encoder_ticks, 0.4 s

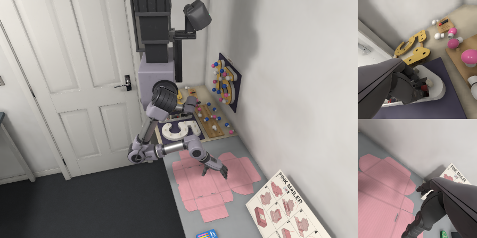R joints -33 8 138 0 -68 0, 295 -303 964, 1 -11 -99, 100 8 0, 96, tips 15 -12 123, 26 105 124, 5 106 125, -16 106 122, -40 102 103. L joints -32 4 109 -26 -100 127, 140 391 835, 0 0 -100, 57 -82 0, 2, tips 15 -34 125, 21 -58 126, 5 -44 64, -12 -42 58, -28 -39 52. Torso joints 583. Base. Camera 129 -1194 2082, -2 78 -63, 100 1 -2
1675,2139,3619,2050,1272,2048,96,15,-12,123,26,105,124,5,106,125,-16,106,122,-40,102,103,1685,2095,3289,1751,916,3489,2,15,-34,125,21,-58,126,5,-44,64,-12,-42,58,-28,-39,52,583,0,0,2048

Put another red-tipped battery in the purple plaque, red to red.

1675,2140,3619,2050,1272,2048,96,15,-12,123,26,105,124,5,106,125,-16,106,122,-40,102,103,1685,2094,3288,1751,917,3489,5,15,-32,125,21,-60,126,5,-44,64,-11,-41,58,-27,-38,53,583,0,0,2048
